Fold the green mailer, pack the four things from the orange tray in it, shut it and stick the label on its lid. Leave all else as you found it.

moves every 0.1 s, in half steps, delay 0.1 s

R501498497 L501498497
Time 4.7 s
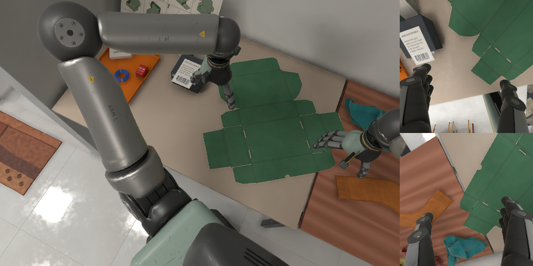C569 R617692303500600499432501573126t500425645i523574647m500574647r477574647e618603229 L521684358500600501569501427126t500576645i523426647m500426647r477426647e453591328

R501494497 L501492497
R499480498e499484503 L499480498e504482502
R498464497e499466503 L498464497e504464502
R499450496e499456503 L499450496e504454499
R499446496e497456502 L499444496e505454497
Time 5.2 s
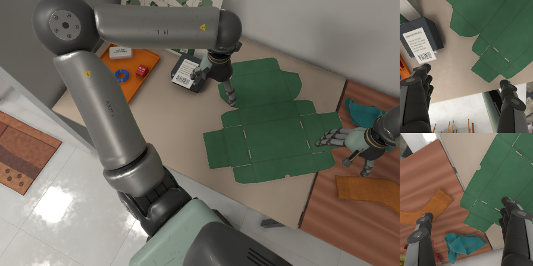C569 R617687303500600499432501573126t500425645i523574647m500574647r477574647e618599229 L521678358500600501569501427126t500576645i523426647m500426647r477426647e453587328

R501452497e497460502 L501450497e504458499
R501460497e498462504 L501460497e505460504
R501464497e501464504 L501464497e506460506
R499468498e503466505 L499468498e504462507
R498482497e503480505 L498482497e504478507
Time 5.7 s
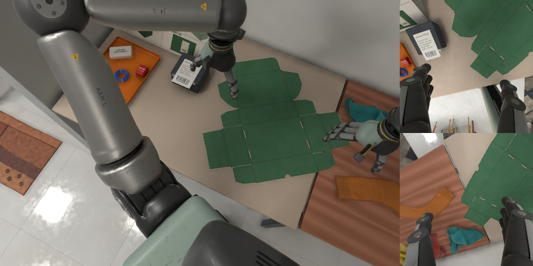C569 R617675303500600499432501573126t500425645i523574647m500574647r477574647e618587229 L521666358500600501569501427126t500576645i523426647m500426647r477426647e453575328

L499494496
hold
hold
hold
hold
L498498497
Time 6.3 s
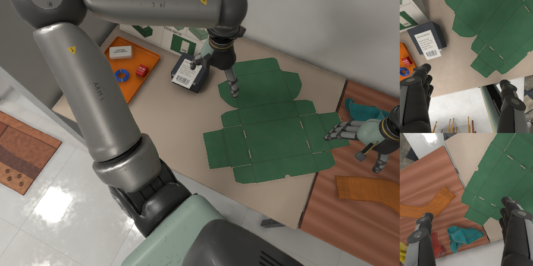C569 R617674303500600499432501573126t500425645i523574647m500574647r477574647e618584230 L521665358500600501569501427126t500576645i523426647m500426647r477426647e453573328

R501498497 L497498499502498499500
L492496503502494499500
L486496504501492497500
L483496507499490496500
L478496507499486496500e481506496
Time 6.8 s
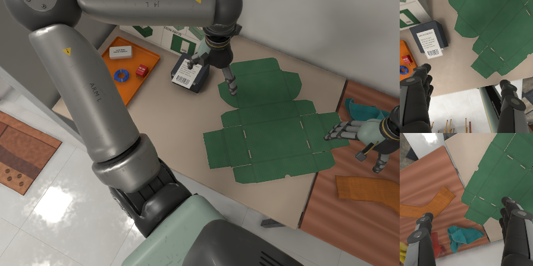C569 R617674303500600499432501573126t500425645i523574647m500574647r477574647e618584230 L519665359501600501572500431126t500576645i523426647m500426647r477426647e451574328

L475498509501482494500e478504493
L473498511500480493500e471510493
L471500510498480494500e468516495
L468504509497478492500e463522496
L467506508497474492500e459526496
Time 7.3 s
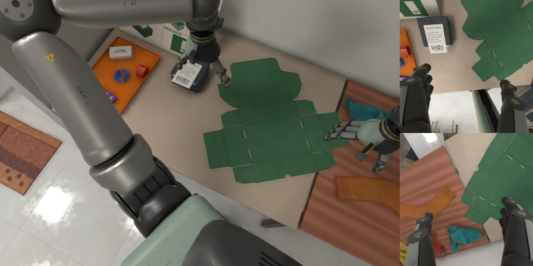C569 R617674303500600499432501573126t500425645i523574647m500574647r477574647e618584230 L512665362507600501583494444126t500576645i523426647m500426647r477426647e442577326

L467508508496474491500e458528494
L467514505495474489500e458532494
L472518502495472489500
L474522498492472488500
L481526496489472488500
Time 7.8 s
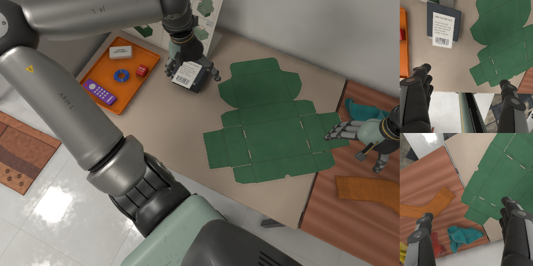C569 R617674303500600499432501573126t500425645i523574647m500574647r477574647e618584230 L503669364518598499593483468126t500576645i523426647m500426647r477426647e429586324

L486530493488474489500
L492534488487474487500e470558506
L502536484485474488500e471566510
L511538481485478488500e478568514
L519540475483480489500e485568517
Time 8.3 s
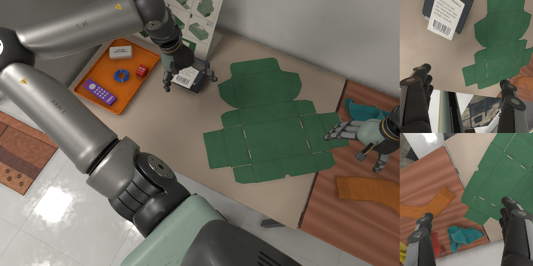C569 R617674303500600499432501573126t500425645i523574647m500574647r477574647e618584230 L502679362531595492595469495126t500576645i523426647m500426647r477426647e419601325

L529538471482482491500e493568522
L537538468482486491500e501572526
L545536467483488492500e508572531
L550530464484490494500e518560531
L554528462483494497500e527558537
